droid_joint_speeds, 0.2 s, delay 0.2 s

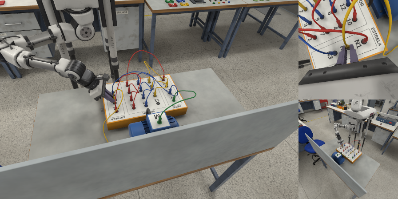R joints 75 89 -91 135 101 -57 -23, 604 78 92, 11 56 -82, 98 -19 1, 11. Torso joints 605. Base. Camera 1209 53 746, -63 23 -74, 29 96 5

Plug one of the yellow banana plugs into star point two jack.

[-0.01, -0.04, -0.07, -0.01, -0.06, 0.02, -0.01, 1.00, -0.001, 0.000, 0.000, 0.00]
